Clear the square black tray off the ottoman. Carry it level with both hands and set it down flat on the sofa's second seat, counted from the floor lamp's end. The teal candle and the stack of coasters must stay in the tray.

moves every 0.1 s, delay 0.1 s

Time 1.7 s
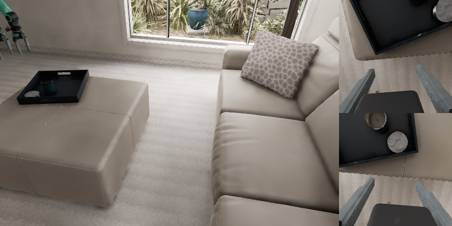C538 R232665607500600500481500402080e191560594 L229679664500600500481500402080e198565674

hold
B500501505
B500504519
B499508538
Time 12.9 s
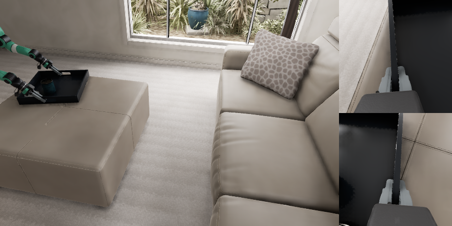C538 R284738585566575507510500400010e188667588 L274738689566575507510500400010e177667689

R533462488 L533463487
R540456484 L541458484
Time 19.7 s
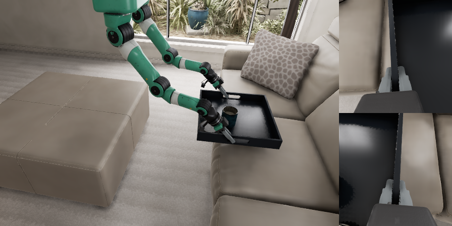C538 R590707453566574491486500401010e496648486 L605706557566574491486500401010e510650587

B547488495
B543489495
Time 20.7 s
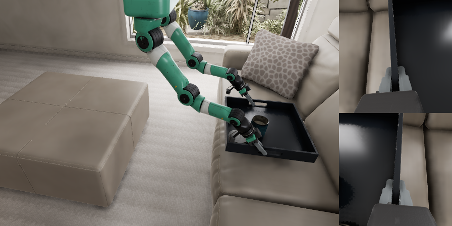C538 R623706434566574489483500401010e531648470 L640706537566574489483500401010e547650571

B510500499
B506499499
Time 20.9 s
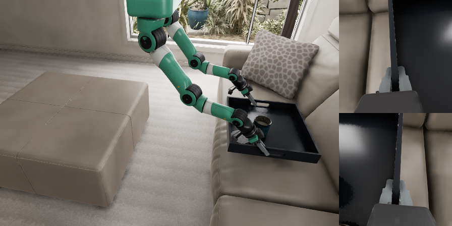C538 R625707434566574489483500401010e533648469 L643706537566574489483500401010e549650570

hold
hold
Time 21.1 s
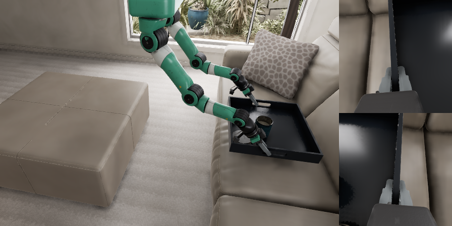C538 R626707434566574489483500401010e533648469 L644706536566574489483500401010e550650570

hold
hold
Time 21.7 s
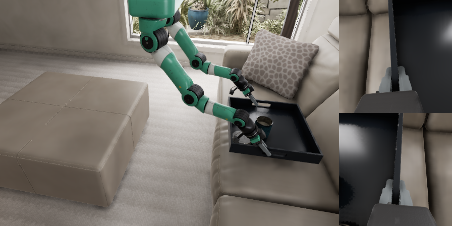C538 R626707434566574489483500401010e533648469 L644706536566574489483500401010e550650570

R501497499500500500500 L501498499
R501502499e498508501 L501503499e499507501
R501510499e498516501 L501511499e499515500
R501521499e499522500 L502522499e500522500
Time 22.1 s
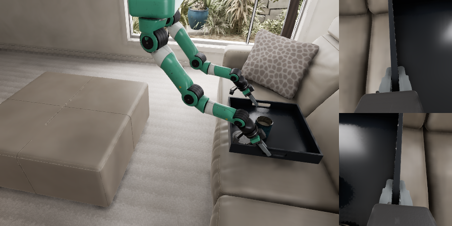C538 R626707434566574489483500402010e533650469 L644707536566574488483500401010e550651570

R502526499e500525500 L502527499e501525500
R502526499e500526500 L502527499500500499500e500526500
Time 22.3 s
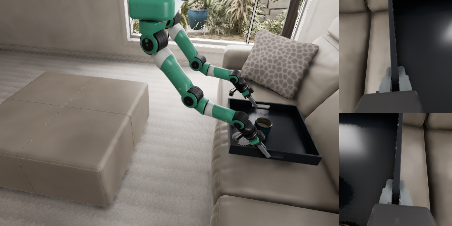C538 R626710434566574488483500402010e533652469 L643710536566574488483500402010e550653570

R503523498e500526500 L502524498e500526500
R502522498e499527500 L502523498e500527500
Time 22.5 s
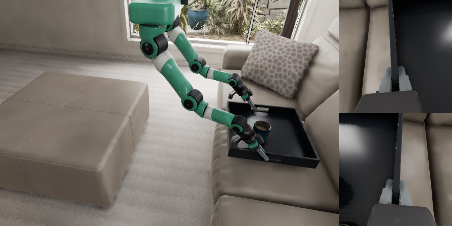C538 R625716434566574488483500402010e533656469 L643716536566574488483500402010e550658570

R502519498e499528500 L502520498e499527500
R502512499e498526501 L502513499e499525501
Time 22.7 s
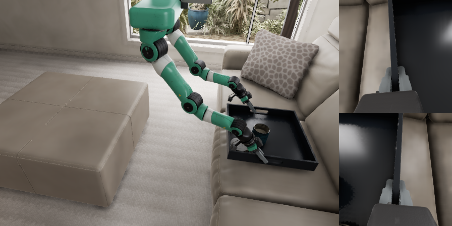C538 R626720434566574489483500402010e534660469 L643720536566574489483500402010e550662570

Re500516500
hold
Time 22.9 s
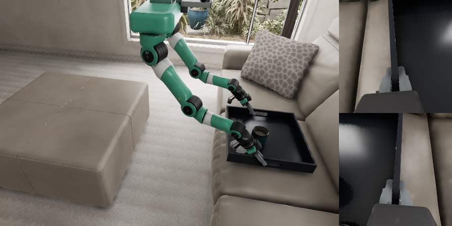C538 R625724434566575489483500402010e533665469 L643724536566575489483500402010e550666570

hold
hold
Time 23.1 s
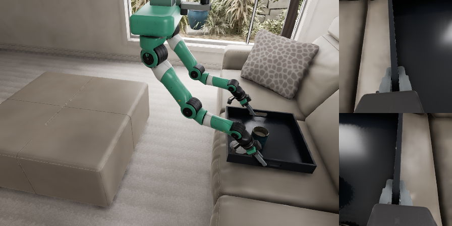C538 R626724434566574489483500401010e533666469 L643724536566574489483500401010e549668570

hold
R501497499 L502498499
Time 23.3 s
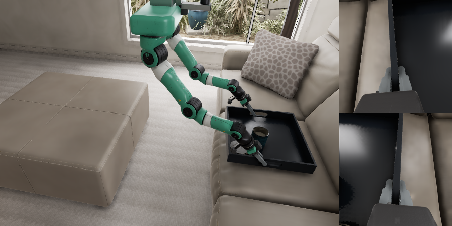C538 R626724434566574489483500401010e533666469 L643724536566574489483500401010e550668570

R502499499500500499500 L502500498499500499500
R502501498500500498500 L503502498499500498500
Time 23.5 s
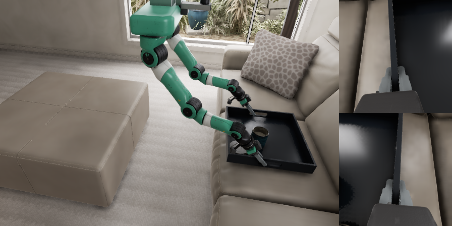C538 R626725434566574488483500402010e533666469 L643724536566574488483500402010e550668570

R502503498499500498500 L502503498
R501503499499500498500 L502504499499500498500
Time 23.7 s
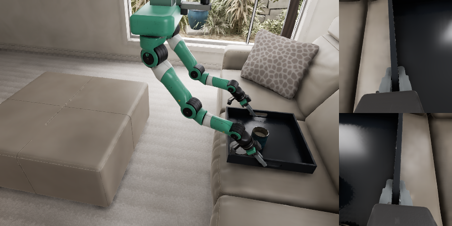C538 R626725434567574488483500402010e533666469 L644725536567573488483500402010e549668570

R502503499499500498500 L502504499499500497500
R502503499499500497500 L503504499
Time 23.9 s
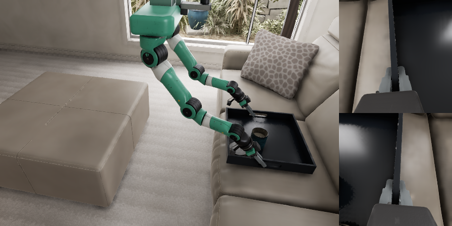C538 R626726434567573488483500402010e533667469 L643726536568573488483500402010e549669570

R502503498 L503504499
R502503498 L502503498
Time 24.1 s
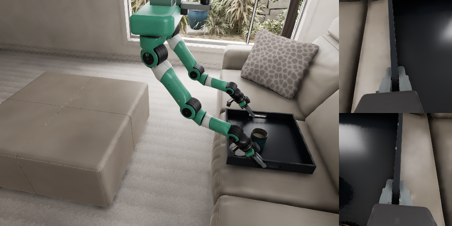C538 R626728434569571488483500402010e532667469 L644728536569571488483500402010e549669570

R503503498 L502504498
R503503498 L502504498
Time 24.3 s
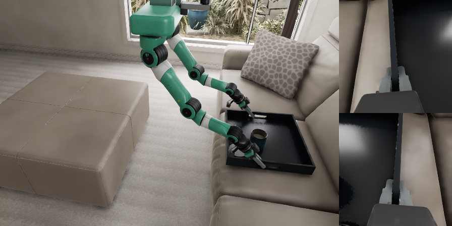C538 R626729434569571488483500402010e532667469 L644729536569571488483500402010e549669570

R501496499 L502497499
hold
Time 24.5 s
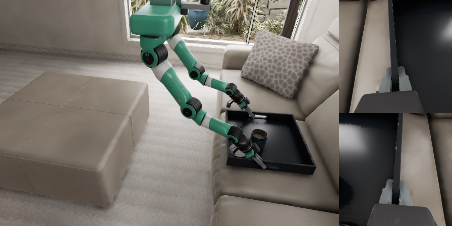C538 R626729433569571488483500402010e533666469 L644729536569571488483500402010e549668570

hold
hold
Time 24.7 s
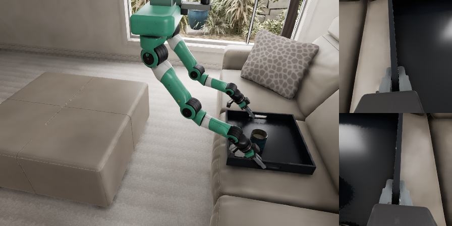C538 R626729434569571488482500402010e532667469 L644729536569571488482500402010e549669570

hold
hold
hold
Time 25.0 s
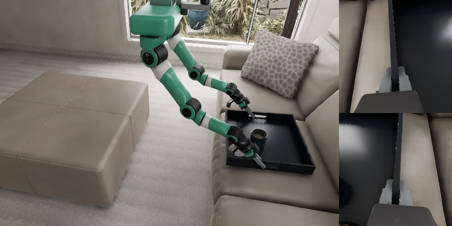C538 R626729434569571488482500402010e532667469 L644729536569571488482500402010e549669570

R501498499 L500499499
R500501499 L499502499
hold
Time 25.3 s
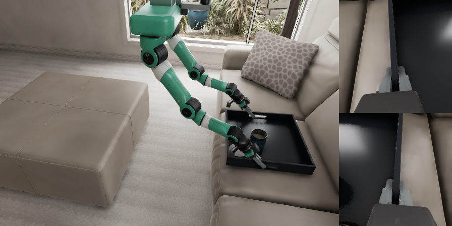C538 R626729434569571488483500402010e532667469 L644729536569571488483500402010e549669570

R499501499
hold
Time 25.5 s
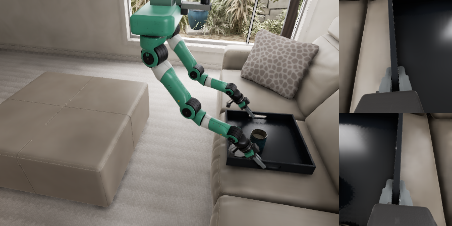C538 R626729434569571488483500402010e532667469 L643729536569571488483500402010e548669570

hold
hold
R500504499500500500530 L500504499500500500530
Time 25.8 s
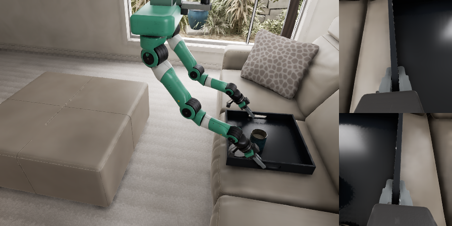C538 R626729434569571488483500402010e532668470 L644729536569571488483500402010e548669570

L500503499
R500503499
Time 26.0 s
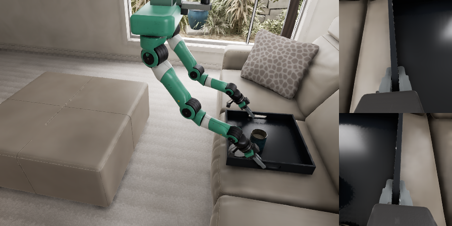C538 R626729434569571488483500402010e532668470 L644729536569571488483500402010e548669570

R501499500 L500498500
R500498501 L500497501
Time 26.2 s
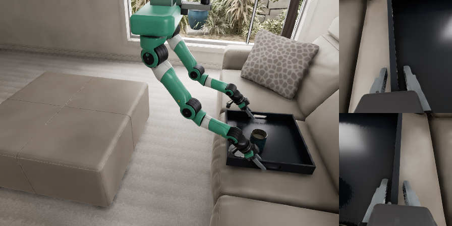C538 R626730433569571488483500402035e532667469 L644730536569571488483500402038e548669570

R500496501 L499495501
R500487500500500499500 L500487500500500498500
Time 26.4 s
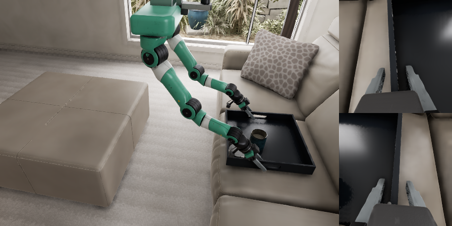C538 R626729433569571488483500402040e532667469 L643729536569571488483500402040e548669570

R501475500499500496500 L500476500499500496500
R500460500499500492500 L500460500499500492500
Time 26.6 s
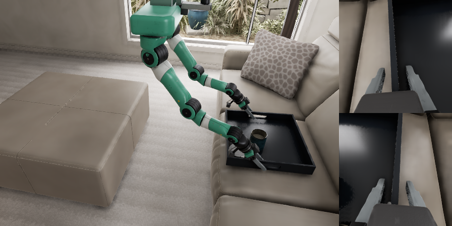C538 R626727433570571488483500402040e531669470 L644727536570570488483500402040e547671571

R497448501498500487500 L498448500498500488500
R495439501497500483500 L495440501497500483500
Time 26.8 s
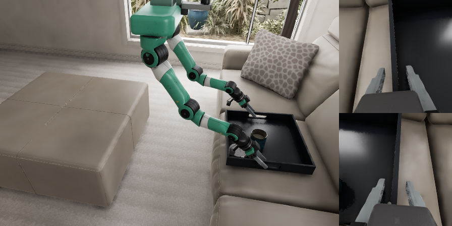C538 R626722433572568487482500402040e529670471 L644722536572568487483500402040e545672572

R491438501496500480500 L492438501496500480500
R487443502496500479500 L487443503496500478500
